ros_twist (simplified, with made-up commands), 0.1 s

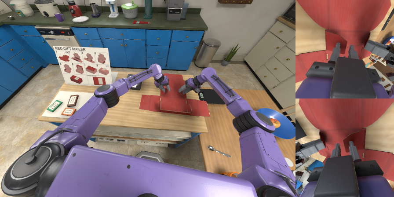R 636 -169 52, -2 50 -87, 4 -87 -50, 30. L 629 -48 52, 3 -50 -87, 4 -86 50, 30. Base. Head 10 56. Camera 120 12 655, 55 10 -83, 17 -98 0

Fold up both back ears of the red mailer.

right_twist: {linear: {x: 0.005, y: 0.011, z: -0.039}, angular: {x: 0.00, y: 0.00, z: 0.00}}
right_gripper: {position: 0.030}
left_twist: {linear: {x: 0.003, y: -0.023, z: -0.037}, angular: {x: 0.00, y: 0.00, z: 0.00}}
left_gripper: {position: 0.030}
cmd_vel: {linear: {x: 0.000, y: 0.000}, angular: {z: 0.00}}
head: {pan: 0.00, tilt: 0.00}
